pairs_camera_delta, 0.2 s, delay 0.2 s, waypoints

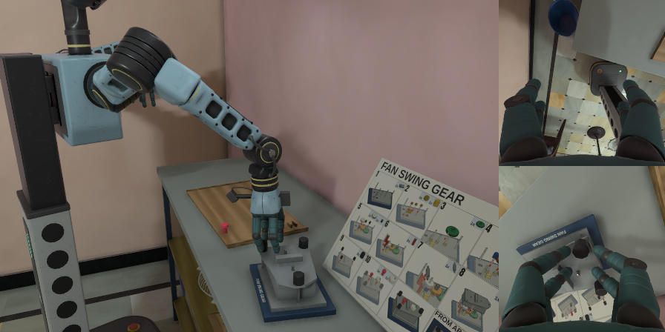R 48 175 940, 10 95 29, 25 -31 92, 30, tips 18 -23 131, 19 24 131, -19 23 131, -19 -23 131. L -425 -258 1629, 1 95 31, 57 25 -78, 112, tips 19 66 131, 19 -66 131, -19 -66 131, -19 66 131. Base. Camera 555, -1 -95 -31

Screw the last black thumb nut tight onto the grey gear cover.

R: position x=-4 y=-6 z=+17 rotation rx=-0.7 ry=-54.4 rz=-18.0 grip=+1 thumb thumb_x=+0 thumb_y=+0 thumb_z=+0 index index_x=+0 index_y=+0 index_z=+0 middle middle_x=+0 middle_y=+0 middle_z=+0 ring ring_x=+0 ring_y=+0 ring_z=+0 | L: position x=+0 y=+0 z=+0 rotation rx=+0.0 ry=+0.0 rz=-0.1 | base forward=+0 left=+0 turn_left=+0.0
